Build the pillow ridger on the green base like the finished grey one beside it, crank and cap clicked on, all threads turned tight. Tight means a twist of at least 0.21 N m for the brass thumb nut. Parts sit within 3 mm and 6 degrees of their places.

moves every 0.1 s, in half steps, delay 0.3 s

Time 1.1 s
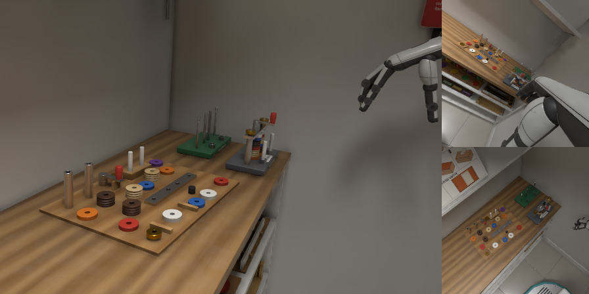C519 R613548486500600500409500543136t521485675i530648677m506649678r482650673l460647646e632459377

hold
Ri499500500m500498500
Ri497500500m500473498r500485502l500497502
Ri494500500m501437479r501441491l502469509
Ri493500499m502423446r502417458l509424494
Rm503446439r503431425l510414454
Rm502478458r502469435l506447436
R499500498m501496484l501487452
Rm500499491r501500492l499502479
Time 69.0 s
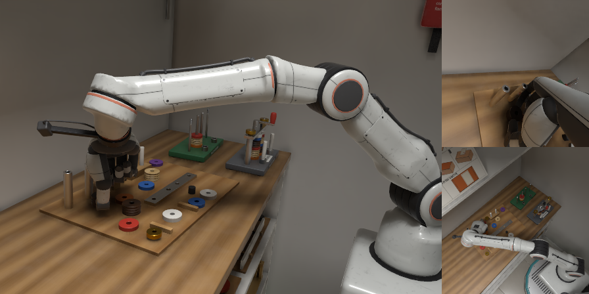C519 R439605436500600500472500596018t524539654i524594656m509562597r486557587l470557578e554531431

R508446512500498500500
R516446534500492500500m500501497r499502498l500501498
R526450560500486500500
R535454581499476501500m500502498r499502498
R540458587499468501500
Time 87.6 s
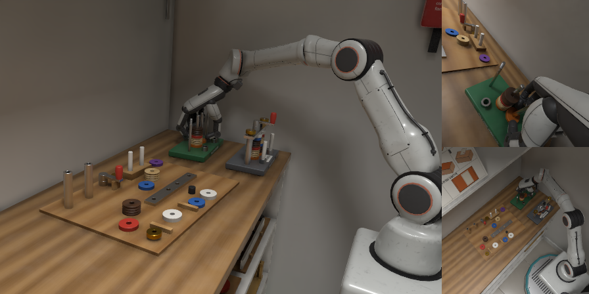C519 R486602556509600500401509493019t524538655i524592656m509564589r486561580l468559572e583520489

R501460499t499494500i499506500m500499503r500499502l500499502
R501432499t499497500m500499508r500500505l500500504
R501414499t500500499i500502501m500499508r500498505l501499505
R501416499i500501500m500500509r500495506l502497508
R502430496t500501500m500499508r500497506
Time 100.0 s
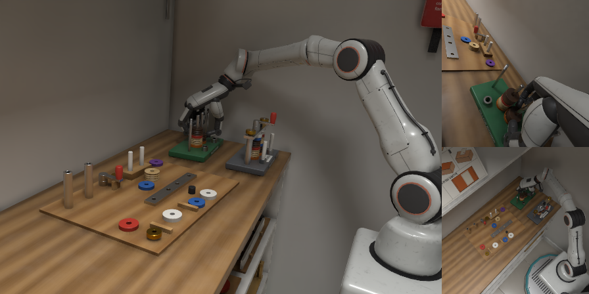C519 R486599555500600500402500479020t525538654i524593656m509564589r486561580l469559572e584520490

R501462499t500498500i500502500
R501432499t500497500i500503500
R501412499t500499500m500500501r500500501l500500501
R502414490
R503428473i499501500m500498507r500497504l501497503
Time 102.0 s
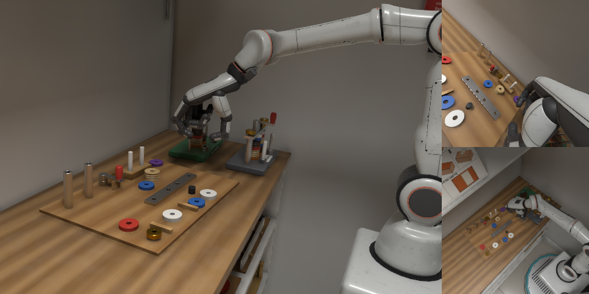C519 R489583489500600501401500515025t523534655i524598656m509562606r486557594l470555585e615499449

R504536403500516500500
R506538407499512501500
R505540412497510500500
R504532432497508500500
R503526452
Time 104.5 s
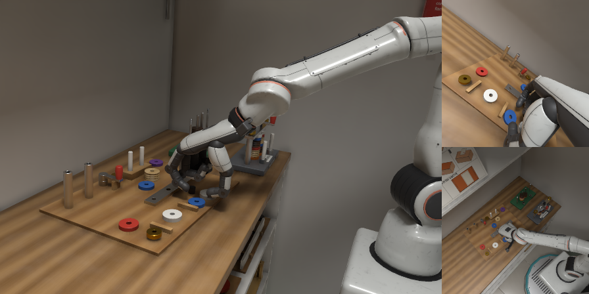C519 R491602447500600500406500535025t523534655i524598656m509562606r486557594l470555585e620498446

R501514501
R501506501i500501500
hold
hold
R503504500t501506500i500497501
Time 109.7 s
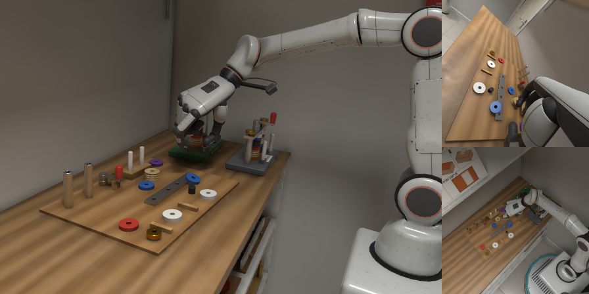C519 R486586488483597514427497432025t523534655i523599656m509562605r486557594l470555585e605500456

R500534476507470505500
R501530480505478503500
R501524486504484502500
R502518493
R503512497
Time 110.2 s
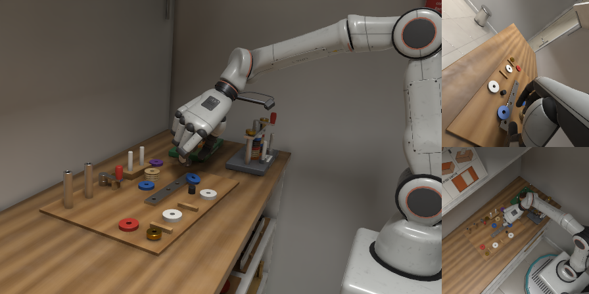C519 R485596480473595515454501411025t523534655i523599656m509562605r486557594l470555585e600502457

hold
hold
hold
hold
hold
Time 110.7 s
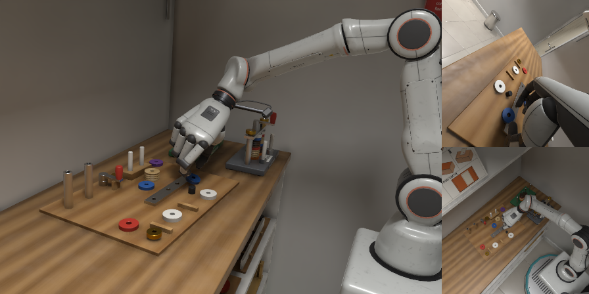C519 R485600479472595515458502409025t523534655i523599656m509562605r486557594l470555585e599502458

hold
R503516500
R504534502
R504536502
R503522500
R503512500
hold
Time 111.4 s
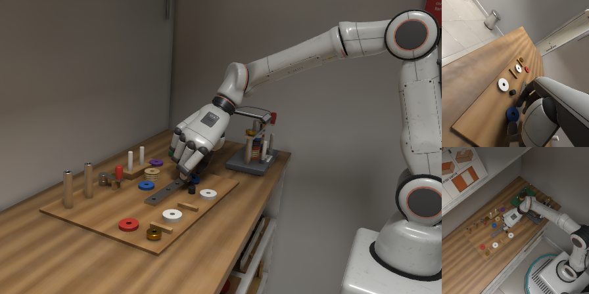C519 R485605479472595515458502409025t523534655i523599656m509562605r486557594l470555585e597503459

hold
Rt501509500i500496501
hold
Rt501507500i500496501
Rt500499499i500499500
Rt500501498i500498499m500500498r500500497l501501498
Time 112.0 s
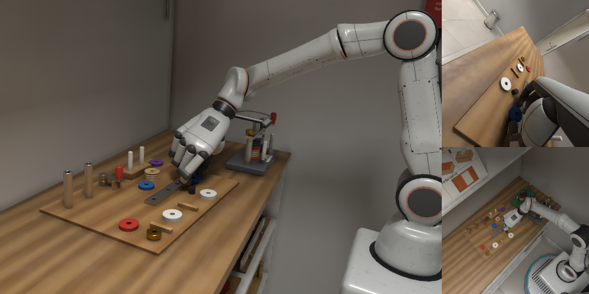C519 R485606479472595515458502409020t523538655i524597656m509562605r486557594l470555585e597503459

Rt501504498i501495499m500499495r500500496l501501496
R501494501r500500496
R501478504t501505499m500500495r500500496l501501496
R500456516499504499500t500506499i500495499m500500495r500500496l501501496
R501438537496512498500i501495498r500501496
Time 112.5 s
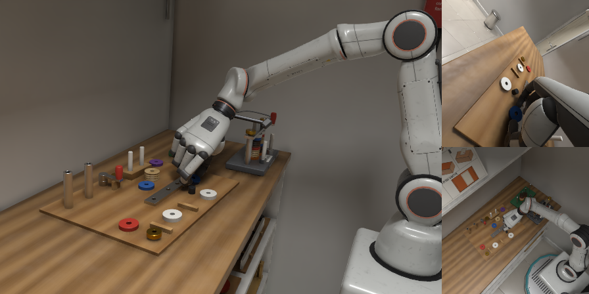C519 R485606479472595515458502409018t524539654i524595656m509561601r486557590l470556581e597503459

R501432558495520497500m500500496r500501496l500501497
R503434572492526494500i501494498m500500496r500501496l500501497
R501442577491530492500
R501450579491532492500m500501496r500501496l500501497
R500458578492532494500
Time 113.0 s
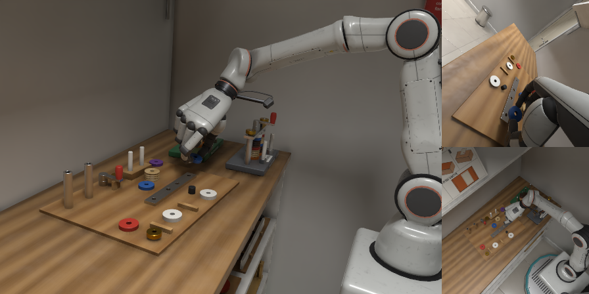C519 R485593488475596514448500414017t524540655i524595656m509562595r486558585l470558576e599502459

R501462579492532494500
R501466579493532493500m500502498r499502499l500501499
R502470578493534493500
R501474579492532494500
R501476582492532494500
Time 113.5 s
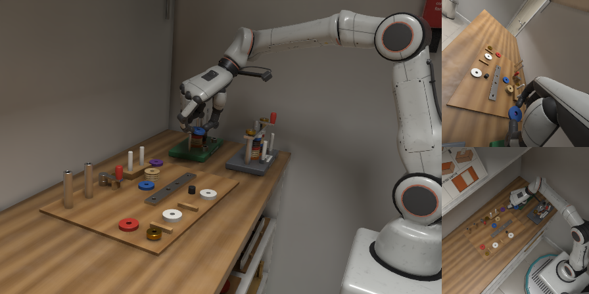C519 R485580513487599510423497436018t524540655i524595656m509563590r486559580l469559573e596505467

R502480587492532494500
R503482591493532495500
R503486594495530494500
R502492592495528494500
R501500579497520497500
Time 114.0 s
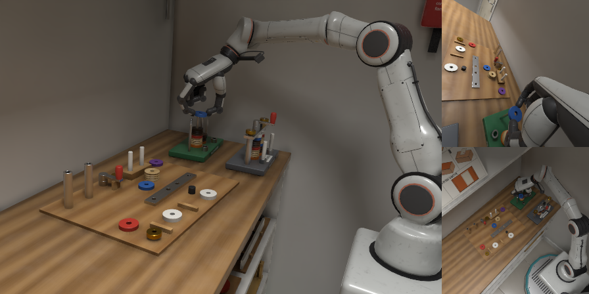C519 R486574536496600503407498463019t524540655i524595656m509564589r486560580l469560572e590510478

R503508561499512499500
R502510536500506500500
R500510518
R500504506
hold
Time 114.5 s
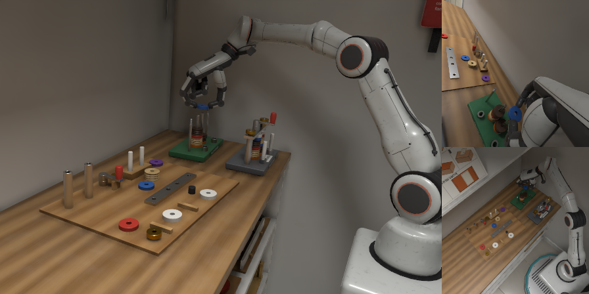C519 R486575555500600499402500479019t524540655i524595656m509564589r486560580l469560572e585519489

hold
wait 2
R503500497
R502500496
R502498496
hold
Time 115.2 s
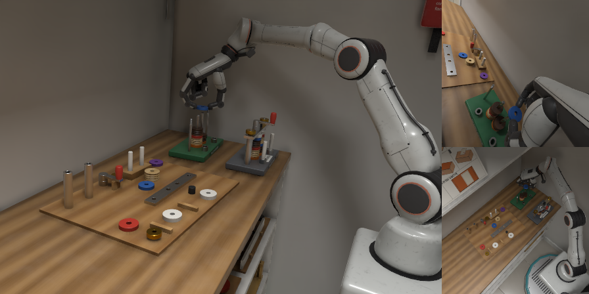C519 R486575556500600500402500479019t524540655i524595656m509564589r486560580l469560572e585519490

hold
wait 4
R503506497
R503512497
R501514499
R501512499
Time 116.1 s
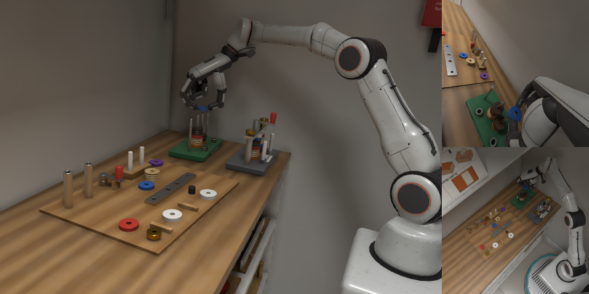C519 R486576555500600500402500479019t524540655i524595656m509564589r486560580l469560572e585519489

R503516497
R501524499
R501540499
R501552499
R501556499
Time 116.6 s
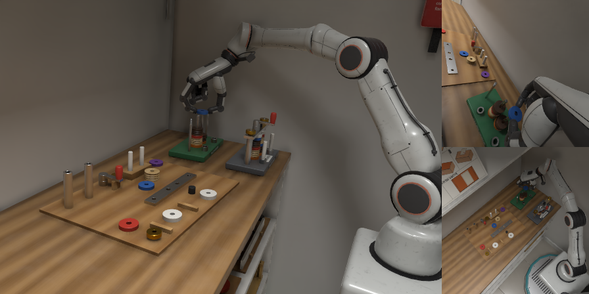C519 R486580555500600500402500479019t524539655i524595656m509564589r486560580l469560572e585518489

R501552499
R501538499
R501524499t499504499i500496499r500501499
Ri501496499m500500501
Rr500501500
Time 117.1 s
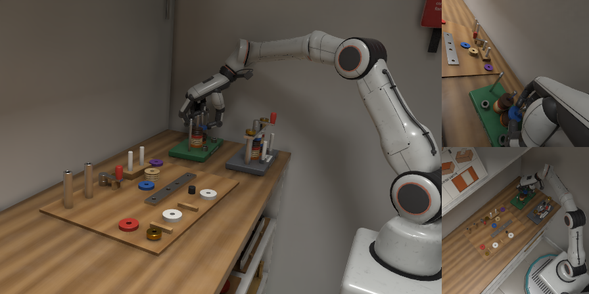C519 R486595555500600499402500479019t524539655i524595656m509564588r486560580l469560572e585519490

Rl501499500
R501500499
hold
hold
Rt500502499i500498499
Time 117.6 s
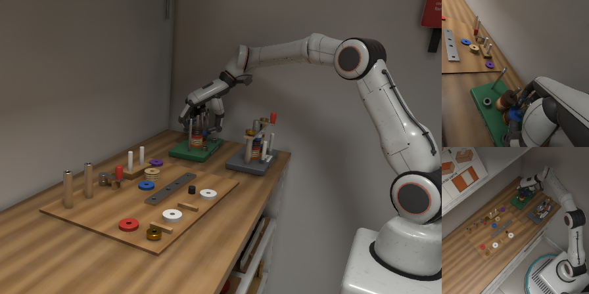C519 R486596555500600500402500479019t523539655i524595656m509564589r486561580l469560572e585519490

R501502499t500500501i500499500
Rt500499500i500501500
R501498499t500498500i500502500
R501480499t500498500i500502500
R501458499t500498500i500502500
R501434499
R502426496
